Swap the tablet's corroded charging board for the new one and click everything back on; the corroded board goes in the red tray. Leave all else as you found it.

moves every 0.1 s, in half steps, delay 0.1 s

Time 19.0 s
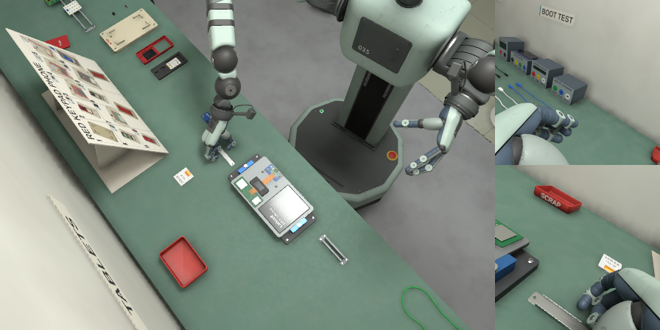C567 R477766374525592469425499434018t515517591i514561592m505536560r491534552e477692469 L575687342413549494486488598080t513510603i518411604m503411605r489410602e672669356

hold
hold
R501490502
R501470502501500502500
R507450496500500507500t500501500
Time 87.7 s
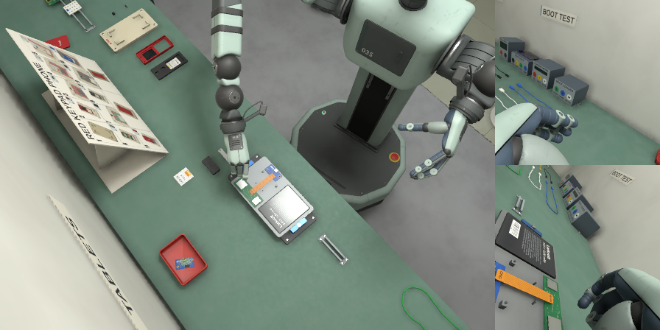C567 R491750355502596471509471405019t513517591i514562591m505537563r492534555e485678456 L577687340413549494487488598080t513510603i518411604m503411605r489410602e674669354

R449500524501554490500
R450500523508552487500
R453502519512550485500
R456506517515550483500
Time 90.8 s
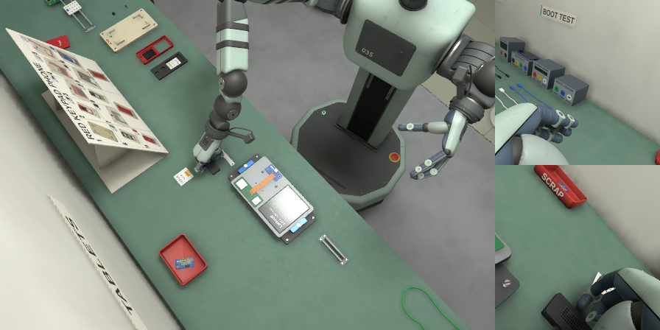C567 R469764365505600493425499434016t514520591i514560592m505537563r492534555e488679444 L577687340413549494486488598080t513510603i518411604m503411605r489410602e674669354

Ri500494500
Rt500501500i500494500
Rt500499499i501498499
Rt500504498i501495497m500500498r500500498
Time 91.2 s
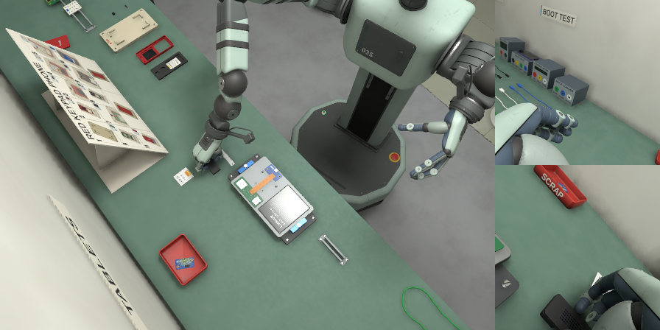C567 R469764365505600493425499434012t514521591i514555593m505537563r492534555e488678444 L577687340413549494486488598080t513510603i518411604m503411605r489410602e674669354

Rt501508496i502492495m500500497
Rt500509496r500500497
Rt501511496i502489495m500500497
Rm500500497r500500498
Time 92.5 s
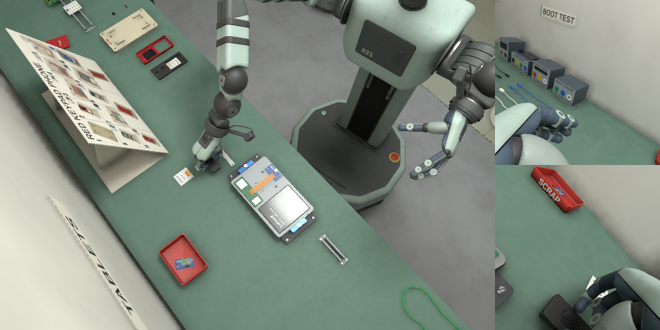C567 R470760365505600492425498434012t515521591i515555592m505537554r492535549e489676445 L577687340413549494486488598080t513510603i518411604m503411605r489410602e674669354

R560458478465500523500
R583472462469500515500
R597486451487500502500
R596496446511500488500e547492422
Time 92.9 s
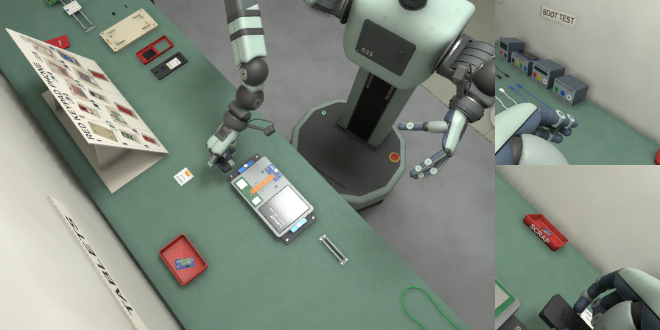C567 R481751359491595471426474437012t515521591i515555592m505538553r492536547e491672445 L577687340413549494486488598080t513510603i518411604m503411605r489410602e674669354

R584502450528500481500e551496421
R566508459536500481500
R546516475529500486500
R527524487518500491500
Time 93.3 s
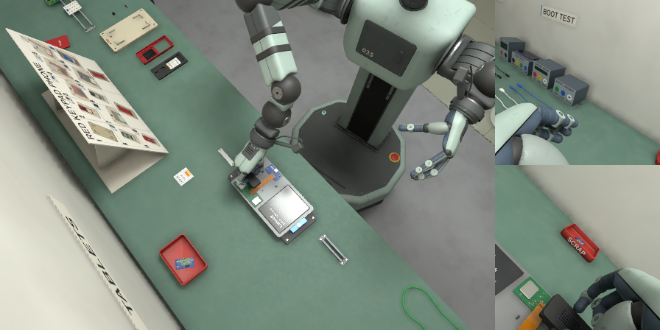C567 R499752349502599486424492435012t515521591i515555592m505538553r492536547e502671429 L577687339413549494486488598080t513510603i518411604m503411605r489410602e674669354

R511522495
R503512501502500499500
R499502503
hold
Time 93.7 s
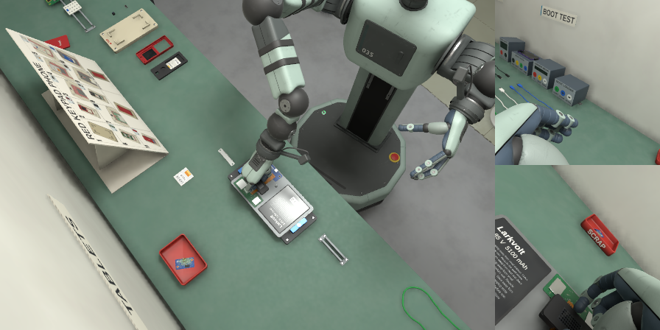C567 R503756347506600495424501435012t515521591i515555592m505538553r492536547e505673423 L577687339413549494486488598080t513510603i518411604m503411605r489410602e674669354

hold
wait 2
R498498504
hold
hold
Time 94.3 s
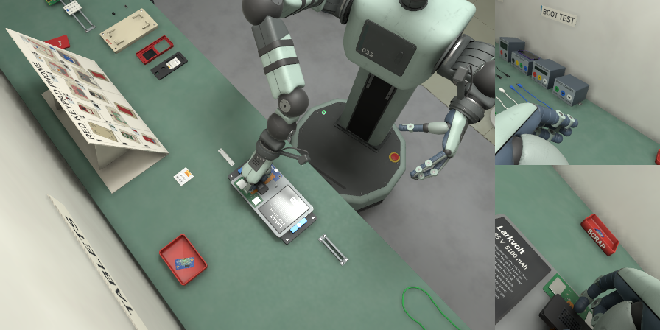C567 R503756347506600495424501435012t515521591i515555592m505538553r492536547e505673423 L577687339413549494487488598080t513510603i518411604m503411605r489410602e674669354

hold
R501502502
R502504503501500497500
R502506503
R501506502
R501508502
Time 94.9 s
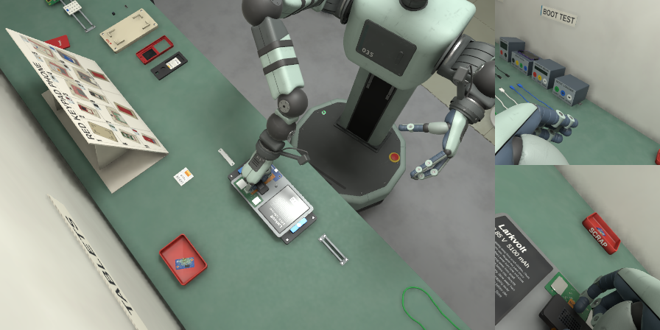C567 R503757347507600495424502435012t515521591i515555592m505538553r492536547e505673423 L577687339413549494487488598080t513510603i518411604m503411605r489410602e674669354

R499508503
R499508503
R499506503
R501506504
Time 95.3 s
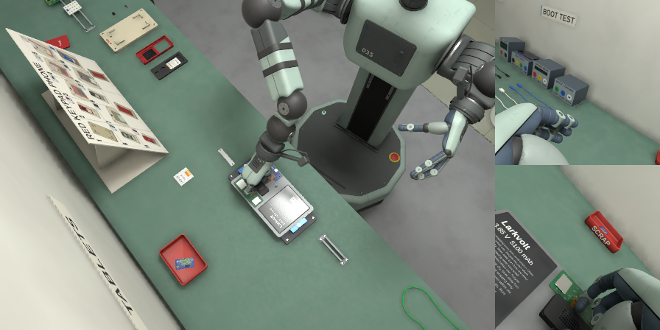C567 R504759347507600495424502435012t515522591i515555592m505538553r492536547e505674423 L577687339413549494487488598080t513510603i518411604m503411605r489410602e674669354

hold
R499500503
hold
hold
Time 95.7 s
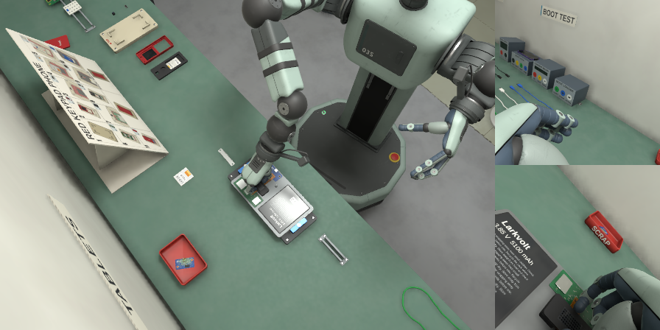C567 R504759347507600495424502435012t515522591i515555592m505538553r492536547e505674423 L577687340413549494487488598080t513510603i518411604m503411605r489410602e674669354

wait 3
R501504504t501513494i501487494
R501508504t502519490i503482490m500500501
R501512504t503521489i504480488
R501516504
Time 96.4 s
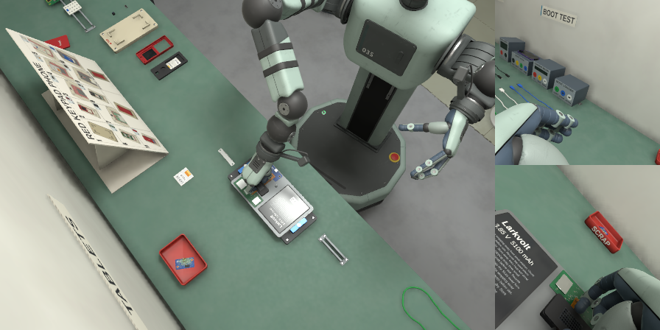C567 R504759347507600495424502435012t515522591i514555592m505538553r492536547e505674422 L577687340413549494487488598080t513510603i518411604m503411605r489410602e674669354

R501520504
R501526504m500500499
R501530504
R501532504
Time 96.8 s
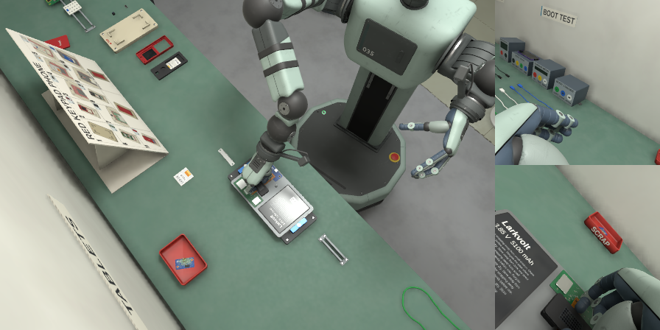C567 R504759347506600494424501435012t515522590i514556592m505538553r492536547e505675422 L578687340413548494487488598080t513510603i518411604m503411605r489410602e674669353

hold
hold
R499522503
R499514503t501521491
R501506504
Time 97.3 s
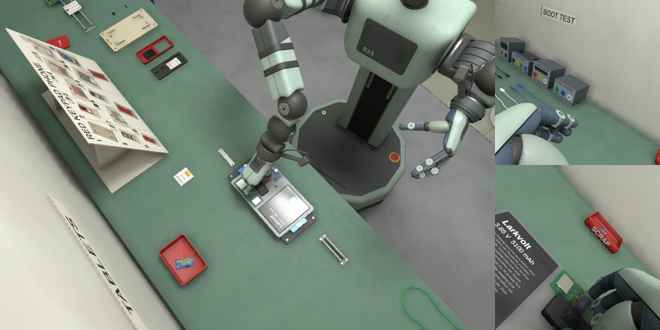C567 R504759347507600494424501435012t515522590i514556591m505538552r492536547e505675422 L578687340413549494487488598080t513510603i518411604m503411605r489410602e674669353

R501500504
R501500504
R501500504
hold
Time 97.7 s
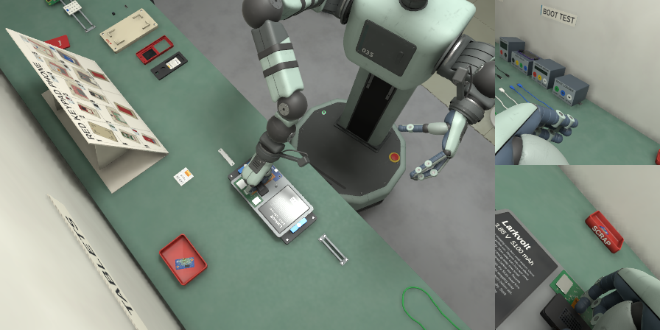C567 R504759347507600495424502435012t515522591i514555592m505538552r492536547e505674422 L577687339413549494486488598080t513510603i518411604m503411605r489410602e674669354

hold
R501506504
R501512504
R501516504
R501522504
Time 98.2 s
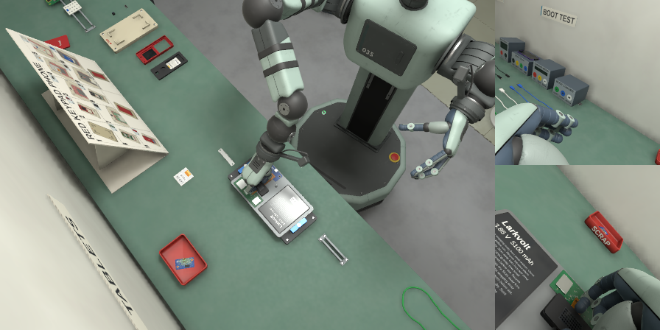C567 R504759347507600494424502435012t515522591i514555592m505538552r492536547e505674422 L577687340413549494487488598080t513510603i518411604m503411605r489410602e674669354

R501526504
R501532504
R501536504
R501540504
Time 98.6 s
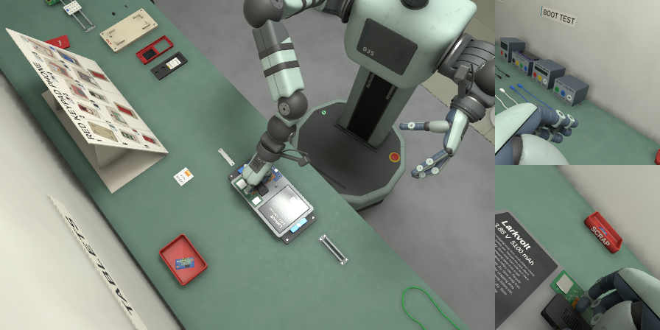C567 R504759347506600493424501435013t515521590i514556591m505538552r492536547e505675422 L578687340413548494487488598080t513510603i518411604m503411605r489410602e674669353

hold
hold
R499528506
R499518506
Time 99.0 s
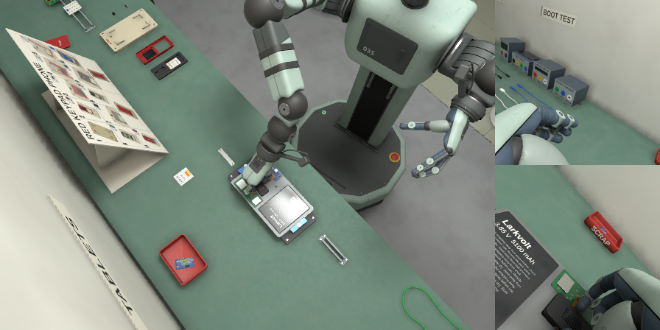C567 R504760347506600493424500435013t515522590i514556591m505538552r492536547e505675422 L578687340413548494487488598080t513510603i518411604m503411605r489410602e674669353

R501508504
R501500504
R501498504
hold
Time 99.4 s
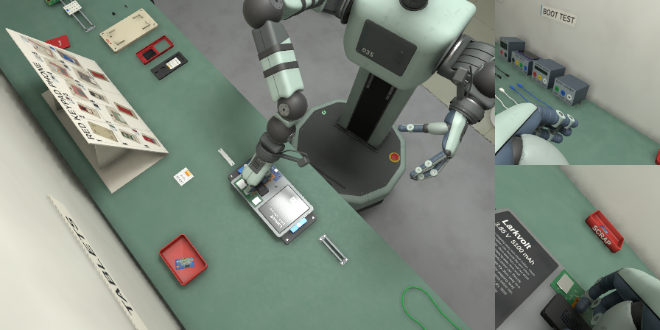C567 R504759347507600495424502435012t515521591i514555591m505538552r492536547e505674422 L577687339413549494486488598080t513510603i518411604m503411605r489410602e674669353

hold
Rt501511495i502489495
R501500504t500499500i500499500
Ri500501500
Rt500498500
Ri500501500
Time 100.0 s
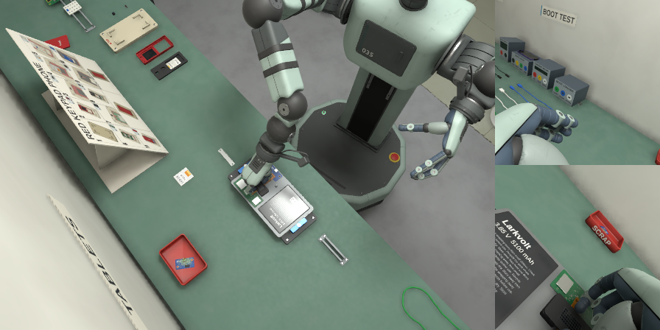C567 R504759347507600495424502435013t515521591i514556592m505538552r492536547e505674422 L577687339413549494486488598080t513510603i518411604m503411605r489410602e674669354

Rt500498500i500502500
Rt499496500i499504500
Rt499497500i499505500
Rt499499500m500499503r500499502
Ri500501500m500499506r500499504
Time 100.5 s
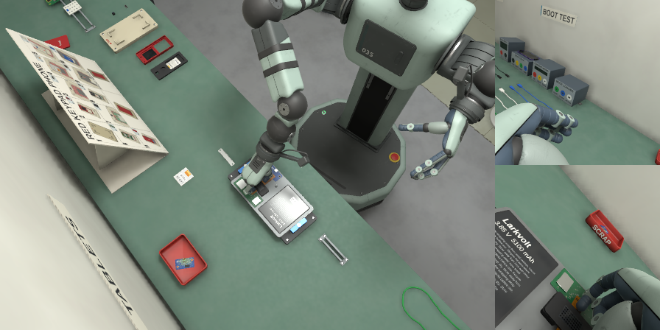C567 R504759347507600495424502435019t514517591i514560592m505538552r492536547e505674422 L577687340413549494487488598080t513510603i518411604m503411605r489410602e674669354

Rr500499504
R499498503t500500499r500499504
Rm500500503r500499504
Rm500500503r500499504
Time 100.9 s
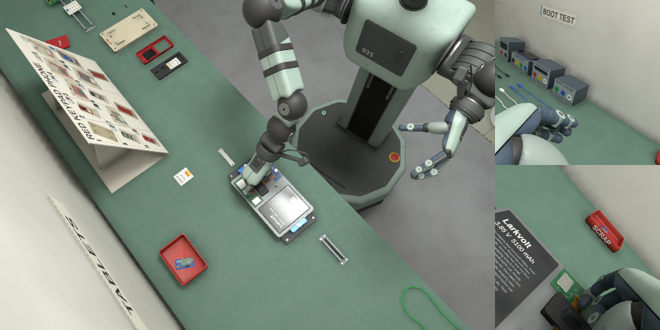C567 R504759347507600495424502435018t514518591i514561592m505537558r492535551e505674422 L577687339413549494487488598080t513510603i518411604m503411605r489410602e674669354

R498486504498500501500m500500503
R495466508494500502500m500500502
R485458522482498509500r500500501
R469464544468496516500m500500501
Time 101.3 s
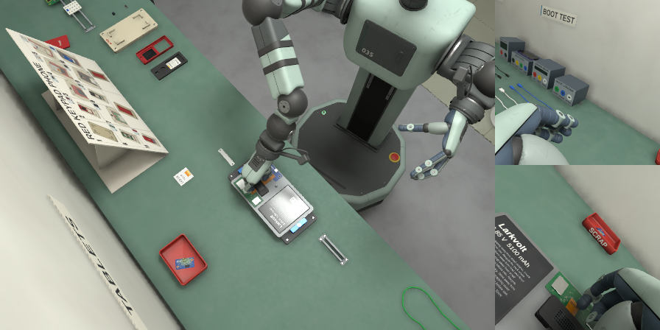C567 R503756347506600493424501435018t514518590i514561592m505537561r492534555e505672424 L577687339413549494487488598080t513510603i518411604m503411605r489410602e674669354

R450478566465496520500e444494582
R436488580472498519500e439506593
R431502581490498511500
R433514573513496498500
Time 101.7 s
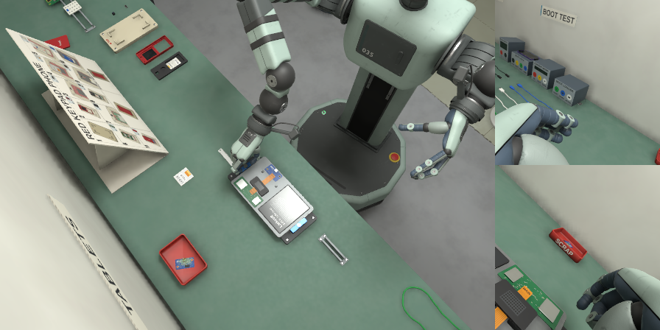C567 R492750359493596472427476435018t514518590i514561592m505537562r492534555e495670441 L577687340413549494487488598080t513510603i518411604m503411605r489410602e674669354

R444528556528494489500
R461540535532496484500
R479544519525498486500
R493542507
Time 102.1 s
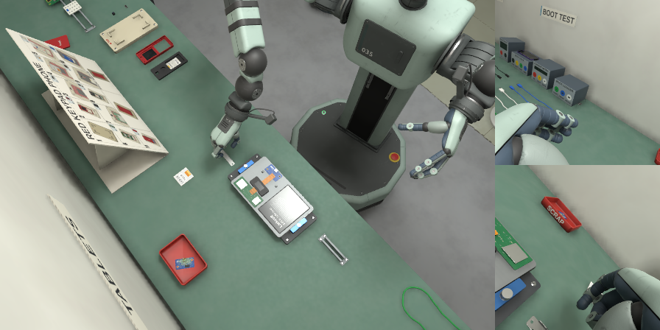C567 R480756371500599487429490431018t514518590i514561592m505537562r492534555e489672452 L577687340413549494487488598080t513510603i518411604m503411605r489410602e674669354

R499532503
R502514503500500500500
hold
hold
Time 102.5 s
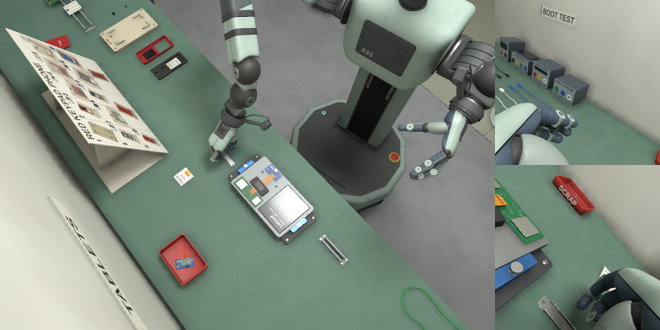C567 R479763372503600492429496430018t514518590i514561592m505537562r492534555e488675450 L577687340413549494486488598080t513510603i518411604m503411605r489410602e674669354

hold
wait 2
R502498499
hold
hold
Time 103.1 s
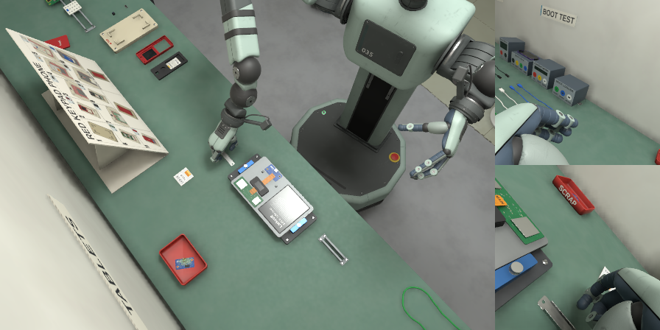C567 R479763372502600492429496430018t514518590i514561592m505537562r492534555e488675450 L577687340413549494486488598080t513510603i518411604m503411605r489410602e674669354

hold
R499500503500502500500t500503500i500496500
R501504502499508498500t500505500i500495500
R500508500499510498500i501495500
R500508500
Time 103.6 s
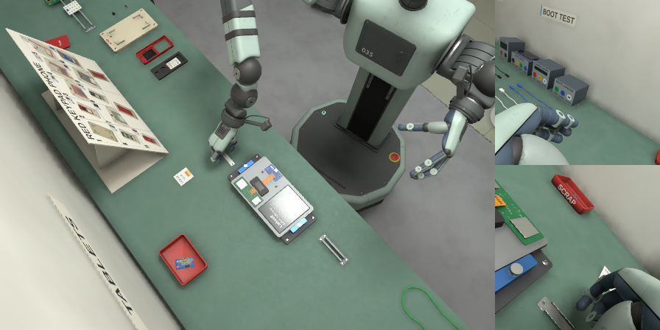C567 R480763372503600491427496432015t514520590i514558592m505537562r492534555e488675449 L577687340413549494486488598080t513510603i518411604m503411605r489410602e674669354

R501508502t500502500
R501508502t500502500
R501506502t500502499i500495498m500500499
Rt501499500i500499500m500499500
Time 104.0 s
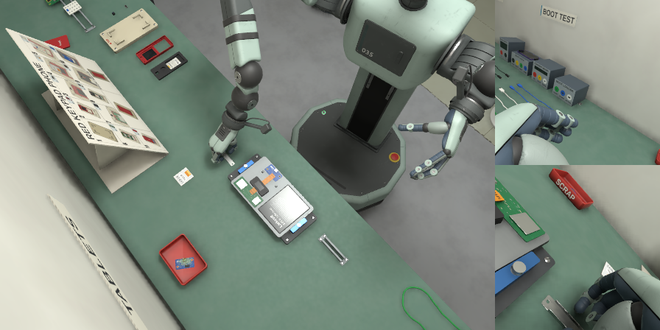C567 R480765371503600491425496434010t514523590i515555592m505537562r492534555e488676448 L577687340413549494486488598080t513510603i518411604m503411605r489410602e674669354

Rt501500500
Rm500500501
Ri500501500
Rt499502500i500496500
Rt500505500i501495500
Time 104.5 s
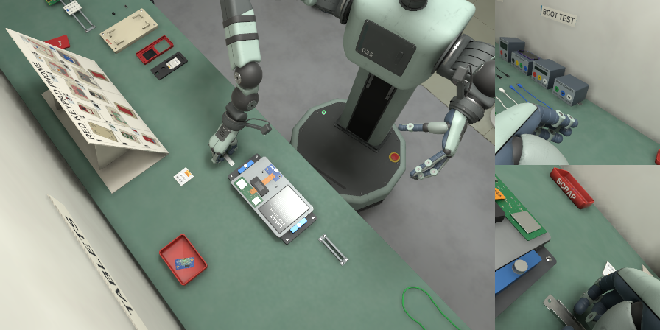C567 R480766371503600491425496434008t515524590i515554592m505537563r492534555e488676447 L577687340413549494487488598080t513510603i518411604m503411605r489410602e674669354

hold
Ri500495500
Rt500502500i500495500
Rt500498499i500499499
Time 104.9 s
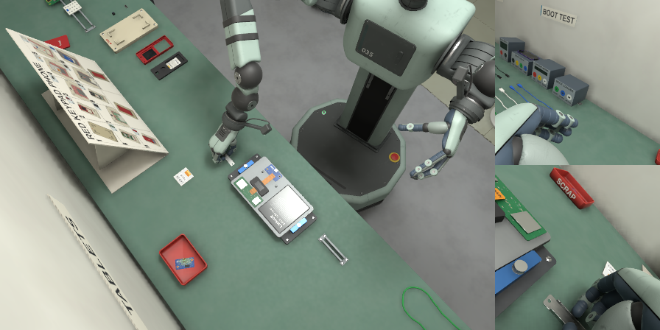C567 R480765371503600491425496434002t515528591i515549592m505537563r492534555e488676447 L577687340413549494486488598080t513510603i518411604m503411605r489410602e674669354

Rt500501498i501497497m500500499r500500499
Rt500504497i501495496m500500497r500500497
Rt501505497
Rt501507498i501494498m500500497
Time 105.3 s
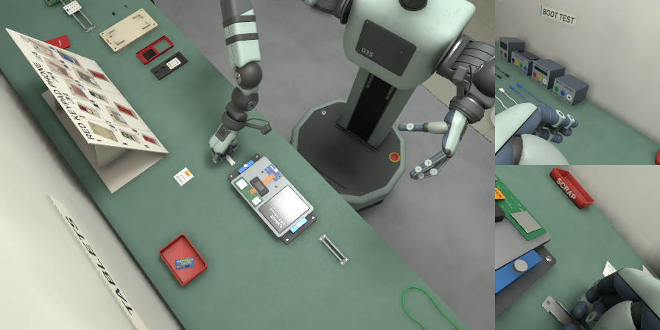C567 R479766371503600491425496434003t514526590i515548591m505537561r492534554e488676447 L577687340413549494486488598080t513510603i518411604m503411605r489410602e674669354

Rm500500497r500500498
Rt500507497r500500498
Ri501493497m500500497r500500498
R499498503
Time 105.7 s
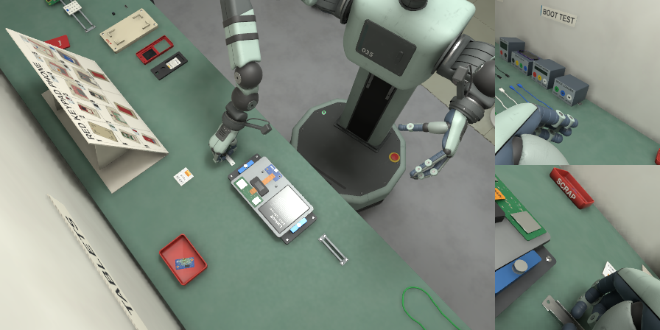C567 R480765371503600491425496434003t515527590i516548592m505537558r492534551e488676447 L577687340413549494487488598080t513510603i518411604m503411605r489410602e674669354

R499492503i501493496m500500497r500500498
R501478502
R503458501498500501500
R514446496488500508500t501507497m500501498r500501498e504480517
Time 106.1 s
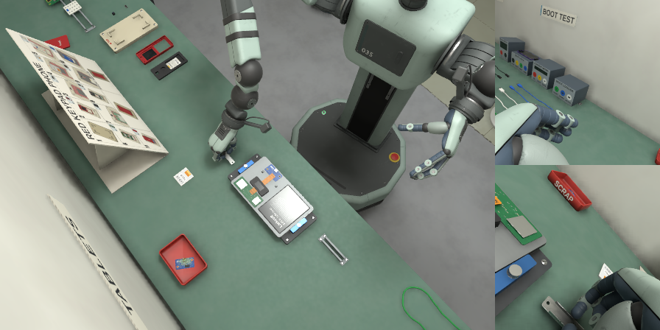C567 R479764371503600491425496434003t514527590i515548592m505537555r492534549e488675448 L577687340413549494486488598080t513510603i518411604m503411605r489410602e674669354

R531444489472500519500
R554454477465498520500
R576466460471498514500
R589482446488498500500r500501499
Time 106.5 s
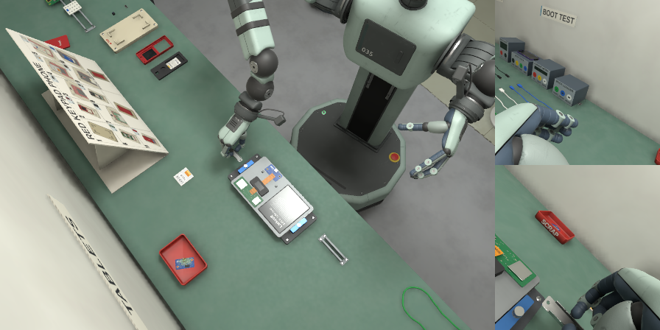C567 R487752367492596472427475436003t515527590i515548592m505538553r492535547e490671450 L577687340413549494487488598080t513510603i518411604m503411605r489410602e674669354

R592496440511498488500
R578506444527500482500
R560512456534500483500e544506435
R540520474529500486500
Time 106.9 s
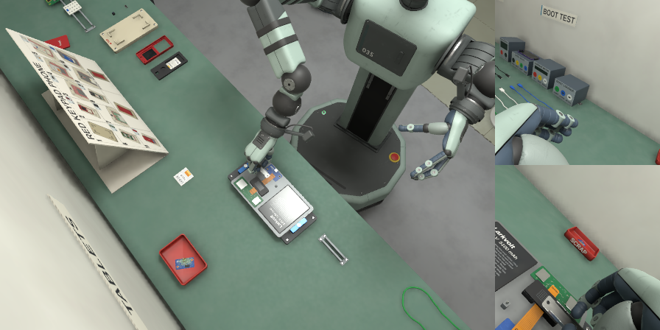C567 R506752355500598482426488434003t515527591i515548592m505538553r492535547e501667433 L577687339413549494486488598080t513510603i518411604m503411605r489410602e674669354

R521528489516500492500
R508524497
R501514502
hold
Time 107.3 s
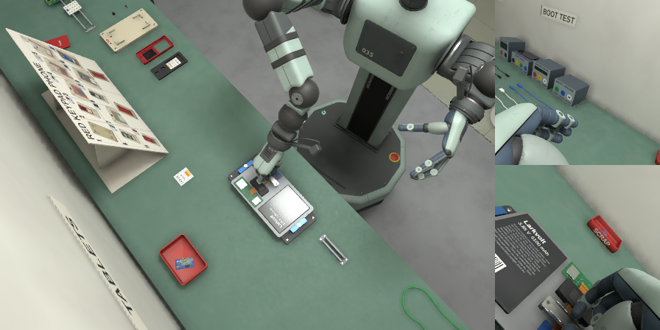C567 R510757352505600493426499433003t515527591i515548592m505538553r492535547e505670425 L577687339413549494486488598080t513510603i518411604m503411605r489410602e674669354

hold
hold
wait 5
R498500504499500498500
R498504504
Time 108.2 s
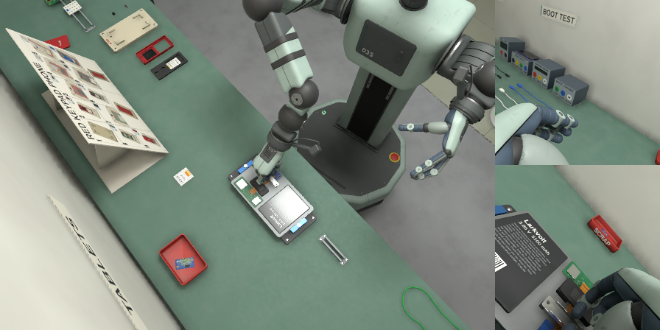C567 R510757352505600492426499433003t515527591i515548592m505538553r492535547e505671425 L577687339413549494487488598080t513510603i518411604m503411605r489410602e674669354

R499506503
R501506502
R501506502
R501506502
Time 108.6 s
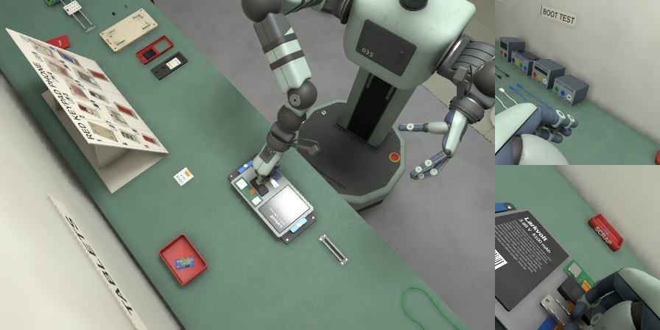C567 R510758352506600492426499433003t515527591i515548592m505538553r492535547e505671425 L577687339413549494487488598080t513510603i518411604m503411605r489410602e674669354

R499498503
hold
hold
hold
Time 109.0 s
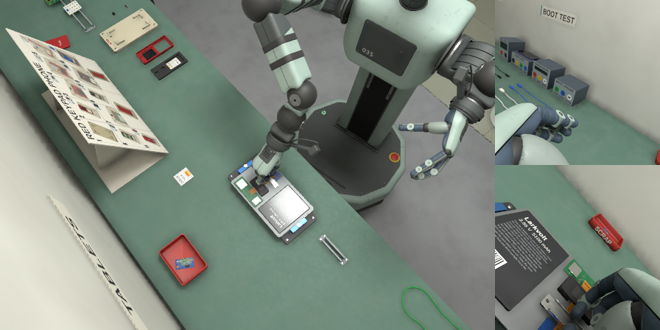C567 R510758352506600492426499433003t515527590i515548592m505538553r492535547e505671425 L577687339413549494487488598080t513510603i518411604m503411605r489410602e674669354

hold
hold
R501500502t501509496i502491495r500501501
Rt501516491i503485490m500500501r500500501
